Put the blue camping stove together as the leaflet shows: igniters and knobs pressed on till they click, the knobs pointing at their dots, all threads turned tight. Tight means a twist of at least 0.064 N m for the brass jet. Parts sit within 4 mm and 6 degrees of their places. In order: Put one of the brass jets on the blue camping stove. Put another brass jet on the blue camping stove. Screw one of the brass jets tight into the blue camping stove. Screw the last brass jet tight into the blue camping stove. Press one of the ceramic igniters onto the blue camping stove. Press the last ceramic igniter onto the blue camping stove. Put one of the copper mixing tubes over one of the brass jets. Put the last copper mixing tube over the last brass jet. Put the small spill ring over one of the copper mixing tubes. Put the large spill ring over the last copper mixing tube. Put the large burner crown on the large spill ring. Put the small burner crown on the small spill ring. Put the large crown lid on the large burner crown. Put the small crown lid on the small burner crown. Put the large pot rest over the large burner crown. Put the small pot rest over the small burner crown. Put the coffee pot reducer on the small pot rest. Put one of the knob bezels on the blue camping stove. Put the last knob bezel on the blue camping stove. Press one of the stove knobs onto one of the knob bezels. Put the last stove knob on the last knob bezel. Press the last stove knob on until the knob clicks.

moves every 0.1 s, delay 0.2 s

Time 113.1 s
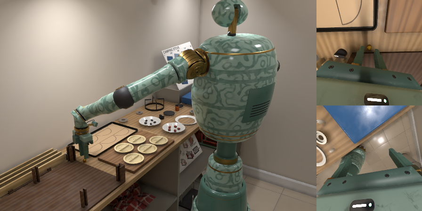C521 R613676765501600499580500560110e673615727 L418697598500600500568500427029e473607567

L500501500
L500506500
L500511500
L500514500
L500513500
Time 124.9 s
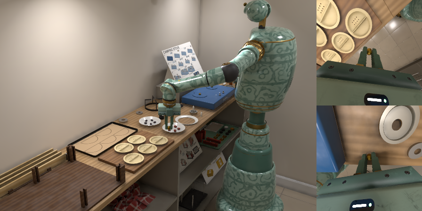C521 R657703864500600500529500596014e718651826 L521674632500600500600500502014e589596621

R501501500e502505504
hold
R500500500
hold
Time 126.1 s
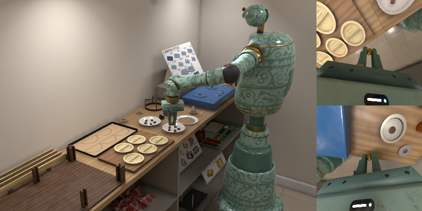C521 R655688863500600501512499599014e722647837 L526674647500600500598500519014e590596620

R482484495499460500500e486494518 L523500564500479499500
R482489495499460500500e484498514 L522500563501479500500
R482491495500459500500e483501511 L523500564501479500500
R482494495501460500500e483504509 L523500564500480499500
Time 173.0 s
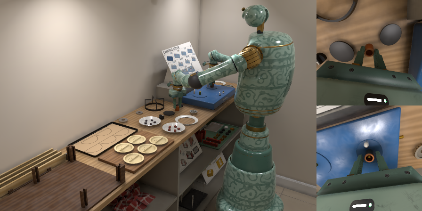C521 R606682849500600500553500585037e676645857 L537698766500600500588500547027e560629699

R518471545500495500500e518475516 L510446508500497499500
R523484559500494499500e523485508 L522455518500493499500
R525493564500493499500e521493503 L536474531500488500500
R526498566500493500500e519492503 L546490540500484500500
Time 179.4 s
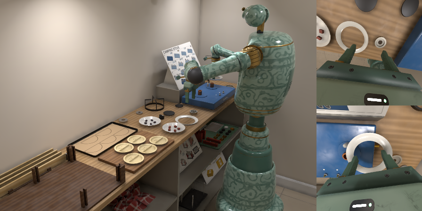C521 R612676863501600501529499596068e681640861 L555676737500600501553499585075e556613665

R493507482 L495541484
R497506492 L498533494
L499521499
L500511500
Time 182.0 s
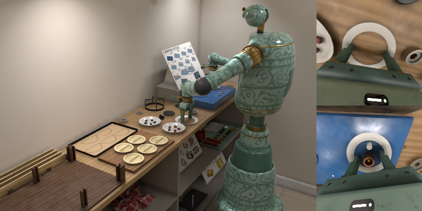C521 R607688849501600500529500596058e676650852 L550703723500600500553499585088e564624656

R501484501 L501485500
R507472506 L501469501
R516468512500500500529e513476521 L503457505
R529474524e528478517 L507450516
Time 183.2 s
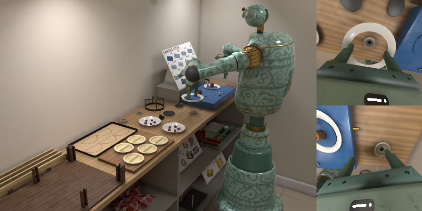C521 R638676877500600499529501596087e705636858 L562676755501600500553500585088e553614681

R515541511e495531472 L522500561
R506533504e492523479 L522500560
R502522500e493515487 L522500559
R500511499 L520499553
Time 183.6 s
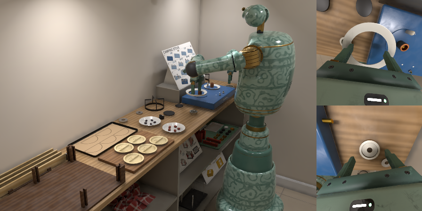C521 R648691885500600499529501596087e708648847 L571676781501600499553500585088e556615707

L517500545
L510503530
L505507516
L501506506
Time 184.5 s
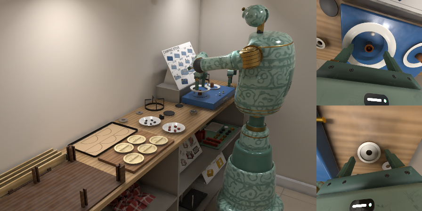C521 R648695885500600500529500596087e706651844 L579678805501600500553500585088e569616733

hold
L500499498
hold
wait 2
R500507500 L501506501
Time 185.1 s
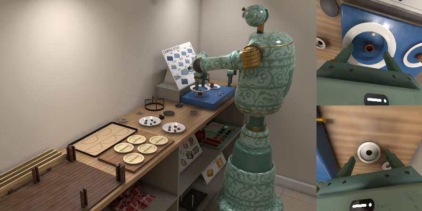C521 R648695885500600500529500596087e706651844 L579678804501600500553499585088e568616733

R500514500 L501512502
R500516499 L501517501
R500514499500500500474 L500517500
R500509499 L500514499
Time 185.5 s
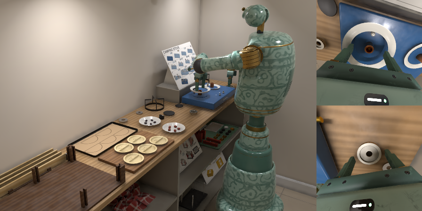C521 R648698885500600500529500596087e705653843 L579680805501600500553499585088e569617733

L500510500501500500500
L501509500
L500507500
L500504500
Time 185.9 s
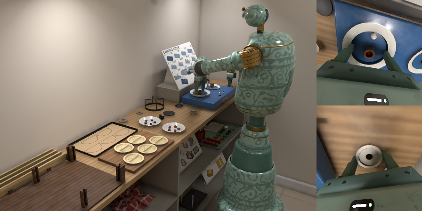C521 R648701885500600499529500596069e704654841 L579686805501600500553499585088e571621733

hold
hold
L500500500500500500490
hold
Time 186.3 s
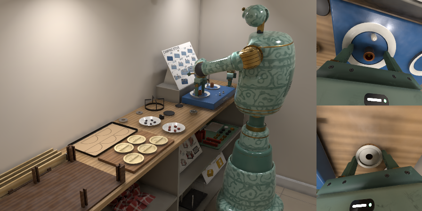C521 R648701885500600499529500596069e704654841 L579689805501600501553499585088e571622733

hold
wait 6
L501500501
hold
hold
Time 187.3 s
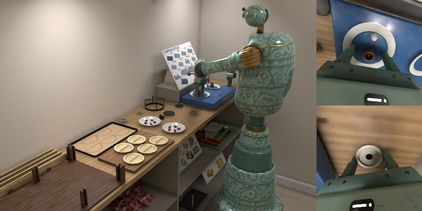C521 R647701885500600499529500596069e704654841 L579689805501600501553499585078e571622733

L500500500
R500500500 L500498500
R500493500 L500490499
R500482499 L498481497
R499466498e507486513 L490471489
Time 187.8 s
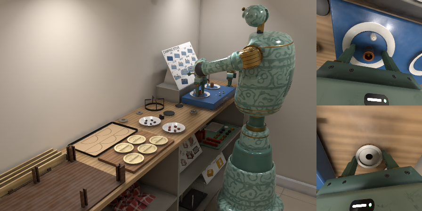C521 R647701885500600499529501596069e704654841 L579688805501600501553499585078e571622734

R497454495 L480466479500500500513
R488448487500500500500 L466475466
R478450475 L456489455
R467462463e492468532 L451497450e477502449
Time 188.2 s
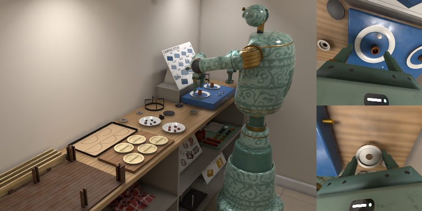C521 R646687884500600500529500596069e707648847 L574676799500600501553499585091e566616729

R459476454e478478527 L449499448
R456489449e467491519 L450500449
R455495449499500501500e459501512 L450500450
R455498448e452509506 L449500452
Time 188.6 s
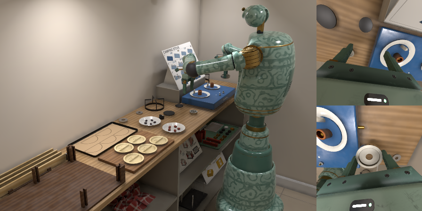C521 R633673868501600501529499596069e704635860 L553675778501600501553499585091e556615708

R454499448e446512501 L448503454
R455499448e444512496 L452515459
R454499448e441506495 L459530465
R454499448e439502492 L474541477
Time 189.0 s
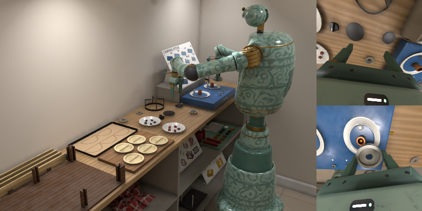C521 R615673847501600500530499595069e685637863 L532676759501600501553499585091e553615691

R455498448e439500487 L488544490
R455498448e440497483 L497537498
R456499450499500501500 L500526501
R460499454 L501513501
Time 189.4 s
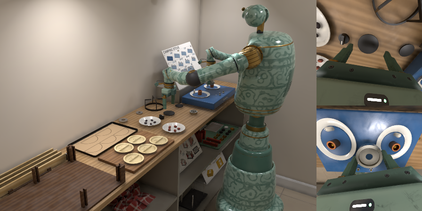C521 R597673826501600500530499595069e660639859 L523692750501600500553499585091e556622687

R467499460
R477502473
R486505484e487508483
R494505493
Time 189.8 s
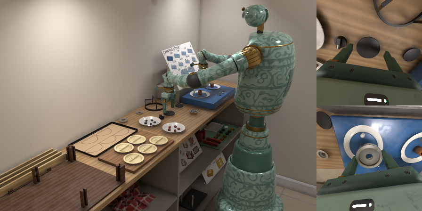C521 R581674808501600500530500595069e639637849 L523697750501600501553499585091e557625689

hold
hold
L501500500
hold
hold
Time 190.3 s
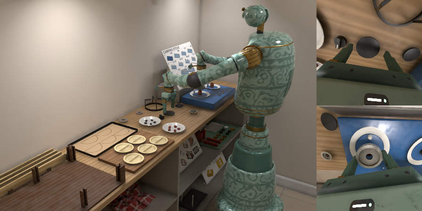C521 R579676805500600499530500595069e636640844 L523697750501600501553499585091e557626689

R501504500
R501509499500500499500
R501510499
R500509499
R500507500
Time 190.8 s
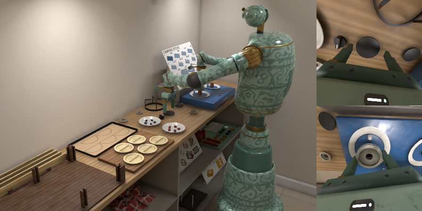C521 R579678805501600500530500595069e637641844 L523697750501600501553499585091e557626689

R500506500
hold
hold
hold
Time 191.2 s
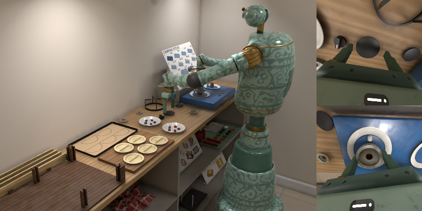C521 R579681805501600499530500595069e638643842 L523697751501600501553499585091e557626689

R501500500500500500514
hold
hold
hold
R500495499 L500494500
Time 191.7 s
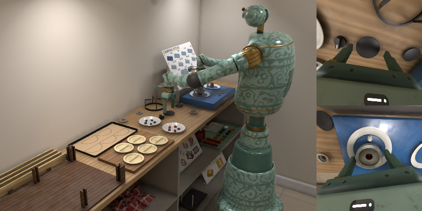C521 R579681805501600500530500595083e638643842 L523697750501600501553499585091e557626689

R500486499 L500485500
R499474494500500501500 L501471500
R496464485501500502500e481476504 L501457499
R491464469502500504484e473477493 L497451495
R485476451502499506500e467486476 L489457487
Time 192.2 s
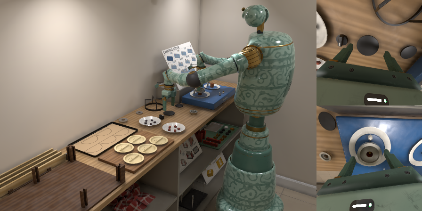C521 R579676805501600500530500595083e636639844 L523692751501600501553499585091e556623687

R481488438503500508500e466495462 L485470482
R480496434503500509500e469501453 L485486481
R480503434503500509500e476506447 L489496487
R480511436502500509500e483513442 L495500493
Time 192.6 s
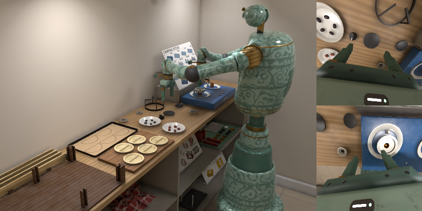C521 R573665786493600503530499595067e623633836 L519675746500600501553499585091e553614682

R483525444502500509500
R487542456502500507500
R491550472501500505500
R496551486
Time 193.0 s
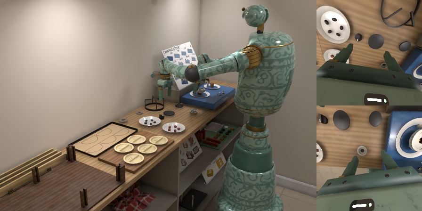C521 R565671761481598507530499595067e616637813 L517674743501600501553499585091e553614680

R499543495
R500532500
R500520501
hold
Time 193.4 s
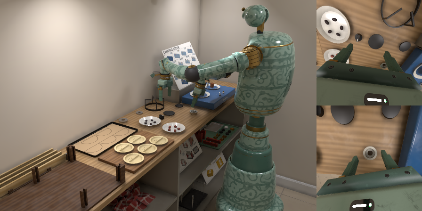C521 R563690753477597509530498595067e620645804 L517674743501600501553499585091e553614680

R501502500
hold
hold
R500507500
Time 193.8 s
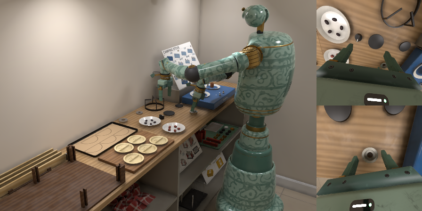C521 R563695753477597508530499595067e621646804 L517674743501600501553499585091e553614680

R500515500
R501518500500499501500
R501516500
R501509501
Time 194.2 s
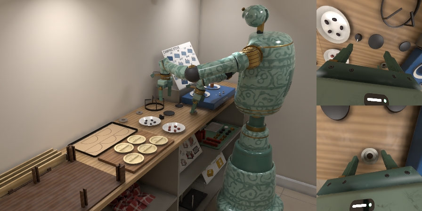C521 R563699753477597508530499595067e622647803 L517674743501600501553499585091e553614680

R500503501
hold
R501500500500500500474
hold
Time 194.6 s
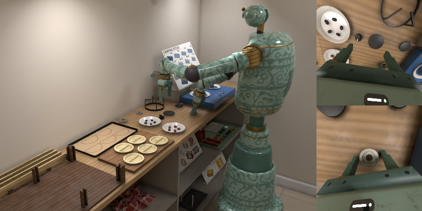C521 R563703753476597508529499596067e623648803 L517674743501600501553499585091e553614680

hold
hold
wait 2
R500490500 L505499506
R500479500 L511501513
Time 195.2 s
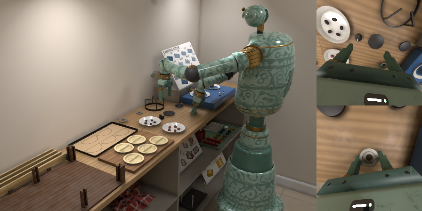C521 R563703753476597508529499596050e623648803 L517674743501600501553499585091e553614680

R501464501 L516508519
R503454505e492489508 L517518519
R508447515e492487518 L512527512
R513446528e495487530 L505534505
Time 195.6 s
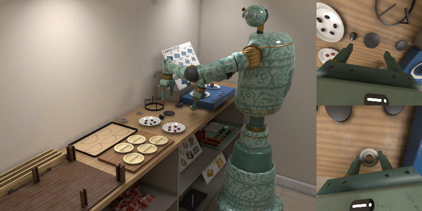C521 R563692753476597508529500596050e622647804 L521676748501600500553499585091e553615683

R520459543 L501537501
R525475555 L500535500
R528488562 L500528500
R529496563e535501554 L500519500
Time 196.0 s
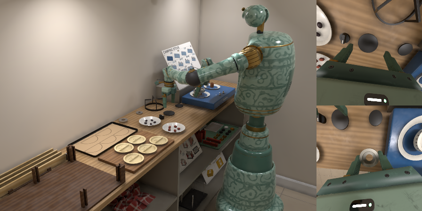C521 R569674766475597507529500596050e621643816 L523690750501600500553499585091e555621687

R530500563e543503550 L500509500
R531501564e548502547
R530500563e551499544
R530500563e555496539
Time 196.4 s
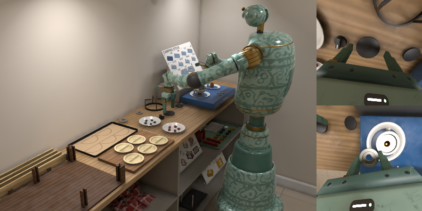C521 R581671792475597507529500596050e634643839 L523697750501600500553499585091e557626689

R529501563e558492535
R530501563e561489531
R530500563e560485526
R529500562
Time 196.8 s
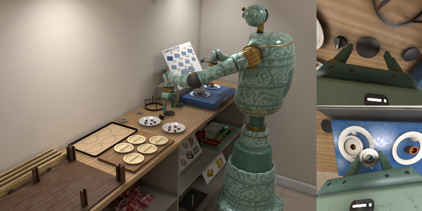C521 R592672819476597507529500596050e656641856 L523697751501600501553499585091e557626689

R526501555
R522503546
R514509530 L500500499
R506513513
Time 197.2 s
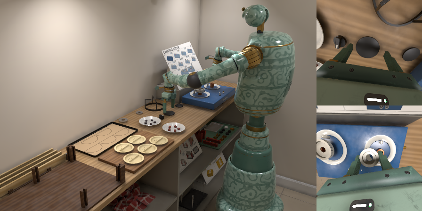C521 R604672843476597507529500596050e680633865 L523697751501600501553499585091e557626689

R502510504
hold
hold
hold
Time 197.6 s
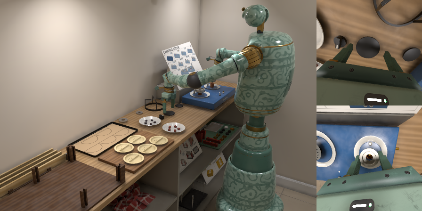C521 R606676849476597507529500596050e688631866 L523697750501600501553499585091e557626689

hold
hold
R500500499
hold
R500499499
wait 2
R500505500 L501505498499500500500
R500509500500501501500 L502509496
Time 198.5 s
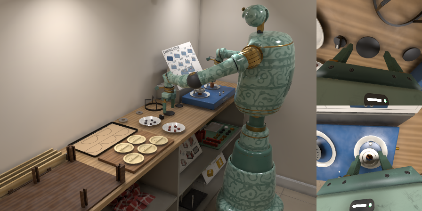C521 R606676849476597508529500596050e688631866 L523697750501600501553499585091e557626689

R500510500 L502512496
R500508500 L500511498
R500507500 L500508500
R500507500 L500505500
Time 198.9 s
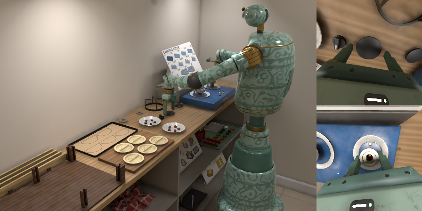C521 R606679849475597508530500595050e688632865 L523700749501600500553500585091e558627689

hold
hold
hold
L500499500500500501474
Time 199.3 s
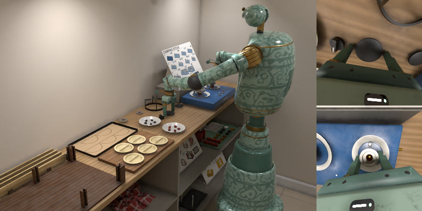C521 R606681849475597508530500595050e689633865 L523703749501600500553500585091e559628690

hold
hold
hold
hold
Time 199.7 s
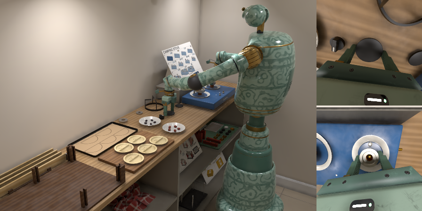C521 R606681849475597508530500595050e689633865 L523703749500600500553500585075e558628689

hold
R500500500500500500513
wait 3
R501495500 L501496500
R501487500e498498501 L501488500
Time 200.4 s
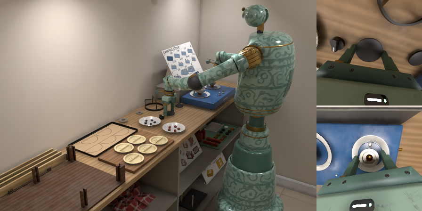C521 R606682849475597508530500595063e688634865 L523703749500600500553500585075e558628689

R498475497 L500477500
R494463493 L500466499
R485459485501502501500 L501455499
R473463472501503502500 L501446499
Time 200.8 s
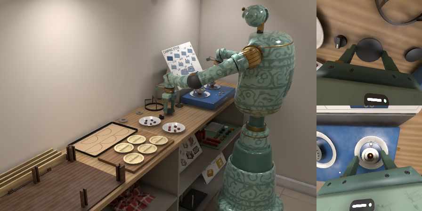C521 R605674848475597508530500595063e687632866 L524697749500600500553500585075e557626688

R462472461501504503508 L496448496
R456485456501505503500 L487463488
R454495454501506504500e436512477 L482480483
R453498453501506504500e438512470 L484491485
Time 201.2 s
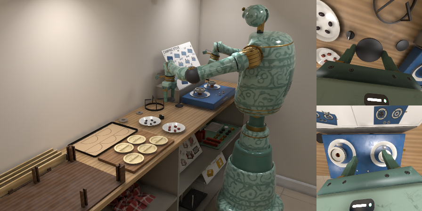C521 R593661836473596511535500594071e670631866 L522677748500600500553500585075e554617684

R454499452501505504500e441508466 L490497490
R454499453502505504500e446503463 L496499495
R454500453501505504500e450502458
R454499452501506505500e454500454
